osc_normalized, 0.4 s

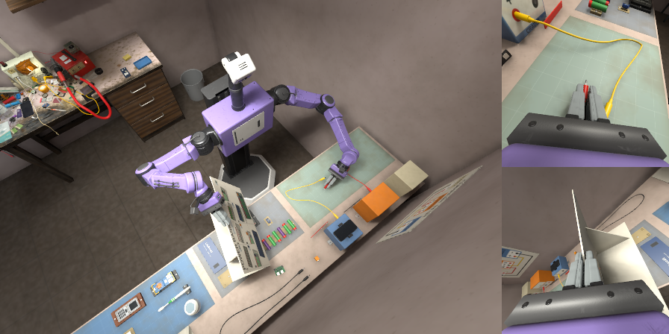R 485 -369 390, 81 9 -58, -27 -82 -50, 7. L 562 229 20, 14 -76 -63, -98 -18 0, 10. Base. Camera 752 -381 1363, -37 22 -90, 59 80 -5

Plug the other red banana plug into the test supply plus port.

[0.000, 0.000, 0.000, 0.000, 0.000, 0.000, 0.99, 0.010, 0.044, 0.334, 0.002, 0.001, 0.057, 1.00, 0.000, 0.000, 0.000]
